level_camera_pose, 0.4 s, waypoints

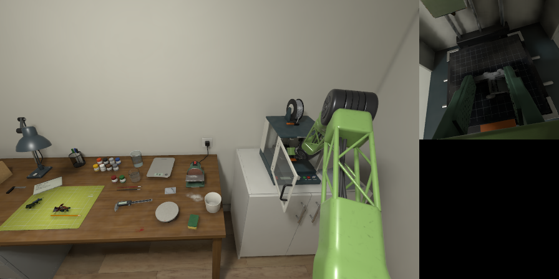R 552 729 1010, -2 60 80, 100 0 2, 43. Base. Camera 906, 0 53 85, 100 0 0
R638682502498560580600500502043 B500500500

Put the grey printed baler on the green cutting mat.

R637666468498560580600500502033
